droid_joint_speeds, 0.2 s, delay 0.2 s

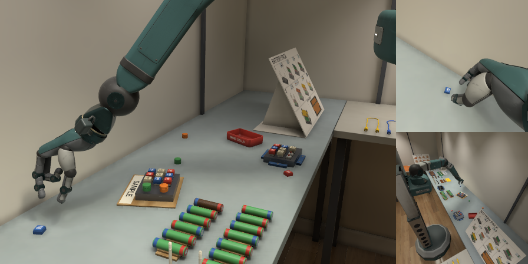R joints -26 84 59 -5 30, 695 342 75, -1 33 -95, 100 5 1, 19, tips 15 23 124, 15 70 126, 6 44 74. Torso joints 848. Base. Camera 163 833 426, 39 -87 -31, -91 -41 1

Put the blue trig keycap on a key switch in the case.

[-0.01, 0.52, -0.77, 0.26, 0.02, 0.81, 0.000, 0.000, 0.000, 0.000, 0.000, 0.000, 0.000, 0.000, 0.000, 0.000, 0.000, 0.000, 0.00]
